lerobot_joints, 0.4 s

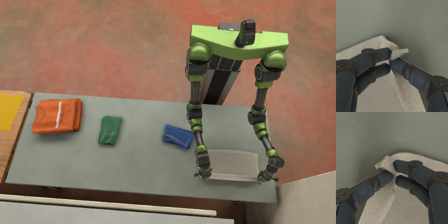R joints -12 23 80 12 -62 160, 669 -77 869, 5 0 -100, -87 -49 -5, 0, tips 0 -8 141, 12 9 144, -12 11 145. L joints 16 21 83 27 -70 139, 648 334 868, 5 0 -100, 92 -40 4, 0, tips 0 6 141, 12 -9 145, -12 -9 145. Torso joints 638. Base. Camera 961 -328 2599, -40 -3 -91, -10 99 2
{"right_j1.pos": -12.0, "right_j2.pos": 23.1, "right_j3.pos": 79.9, "right_j4.pos": 12.0, "right_j5.pos": -61.9, "right_j6.pos": 160.1, "right_grip.pos": 0, "right_thumb_x.pos": 0.0, "right_thumb_y.pos": -7.6, "right_thumb_z.pos": 141.1, "right_index_x.pos": 11.5, "right_index_y.pos": 8.9, "right_index_z.pos": 144.3, "right_middle_x.pos": -11.5, "right_middle_y.pos": 10.6, "right_middle_z.pos": 144.6, "left_j1.pos": 16.1, "left_j2.pos": 20.9, "left_j3.pos": 83.3, "left_j4.pos": 26.5, "left_j5.pos": -70.5, "left_j6.pos": 138.7, "left_grip.pos": 0, "left_thumb_x.pos": 0.0, "left_thumb_y.pos": 6.2, "left_thumb_z.pos": 141.2, "left_index_x.pos": 11.5, "left_index_y.pos": -9.0, "left_index_z.pos": 144.7, "left_middle_x.pos": -11.5, "left_middle_y.pos": -8.5, "left_middle_z.pos": 144.5, "t1.pos": 637.6, "forward.pos": 0.0, "left.pos": 0.0, "turn_left.pos": 0.0}

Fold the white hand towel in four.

{"right_j1.pos": -13.4, "right_j2.pos": 13.3, "right_j3.pos": 97.3, "right_j4.pos": 9.6, "right_j5.pos": -64.1, "right_j6.pos": 161.7, "right_grip.pos": 0, "right_thumb_x.pos": 0.0, "right_thumb_y.pos": 8.5, "right_thumb_z.pos": 133.0, "right_index_x.pos": 11.5, "right_index_y.pos": -5.4, "right_index_z.pos": 137.6, "right_middle_x.pos": -11.5, "right_middle_y.pos": -4.0, "right_middle_z.pos": 138.1, "left_j1.pos": 18.3, "left_j2.pos": 11.0, "left_j3.pos": 100.2, "left_j4.pos": 29.1, "left_j5.pos": -72.6, "left_j6.pos": 138.0, "left_grip.pos": 0, "left_thumb_x.pos": 0.0, "left_thumb_y.pos": -9.2, "left_thumb_z.pos": 133.1, "left_index_x.pos": 11.5, "left_index_y.pos": 5.7, "left_index_z.pos": 137.5, "left_middle_x.pos": -11.5, "left_middle_y.pos": 6.2, "left_middle_z.pos": 137.4, "t1.pos": 637.6, "forward.pos": 0.1, "left.pos": 0.0, "turn_left.pos": 0.0}
